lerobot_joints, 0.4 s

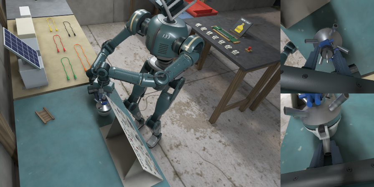R joints 30 31 -43 84 -94 48 -57, 523 -67 17, 30 79 -53, 94 -35 0, 18. L joints 77 3 -74 60 -109 96 83, 548 -1 132, 0 0 -100, 49 -87 0, 38. Torso joints 401. Base. Camera 1056 637 983, -57 -43 -70, -68 72 12
{"right_j1.pos": 30.0, "right_j2.pos": 31.0, "right_j3.pos": -42.7, "right_j4.pos": 83.9, "right_j5.pos": -93.5, "right_j6.pos": 47.7, "right_j7.pos": -56.5, "right_grip.pos": 16, "left_j1.pos": 77.4, "left_j2.pos": 3.3, "left_j3.pos": -74.2, "left_j4.pos": 59.7, "left_j5.pos": -108.8, "left_j6.pos": 96.4, "left_j7.pos": 82.8, "left_grip.pos": 34, "t1.pos": 400.6, "forward.pos": 0.0, "left.pos": 0.0, "turn_left.pos": 0.0}

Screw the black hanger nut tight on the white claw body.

{"right_j1.pos": 30.0, "right_j2.pos": 31.0, "right_j3.pos": -42.6, "right_j4.pos": 84.0, "right_j5.pos": -93.5, "right_j6.pos": 47.6, "right_j7.pos": -56.5, "right_grip.pos": 7, "left_j1.pos": 77.6, "left_j2.pos": 3.4, "left_j3.pos": -74.5, "left_j4.pos": 59.7, "left_j5.pos": -108.5, "left_j6.pos": 96.2, "left_j7.pos": 79.8, "left_grip.pos": 22, "t1.pos": 400.7, "forward.pos": 0.2, "left.pos": 0.1, "turn_left.pos": 0.0}
